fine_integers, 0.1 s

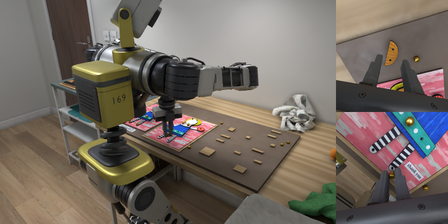R 202 5 57, 0 0 -100, 90 -43 0, 12. L 530 289 58, 0 0 -100, -42 -91 0, 35. Base. Camera -427 -668 555, 63 67 -40, 72 -70 -3
20197,544,5730,-26563,-16715,1,1191,53005,28899,5807,-30686,6703,-40,3505,0,0,0

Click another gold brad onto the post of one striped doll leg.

20280,599,5030,-26575,-16688,-6,0,53005,28899,5707,-30689,6702,-40,3505,-2,3,3
